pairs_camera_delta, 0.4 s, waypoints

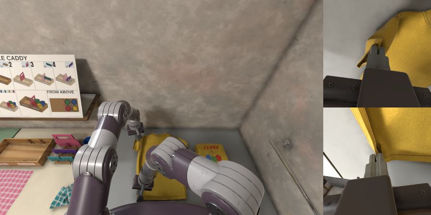R -120 441 749, -31 76 57, 95 23 21, 2. L -157 197 926, -1 71 70, 97 -16 17, 2. Base. Camera 1667, 0 -72 -70

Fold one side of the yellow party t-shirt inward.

R: position x=+19 y=-3 z=-3 rotation rx=+0.2 ry=-3.4 rz=+3.5 grip=+1 | L: position x=+47 y=-6 z=-8 rotation rx=-0.5 ry=+8.9 rz=+8.7 grip=-1 | base forward=+0 left=+0 turn_left=+0.0
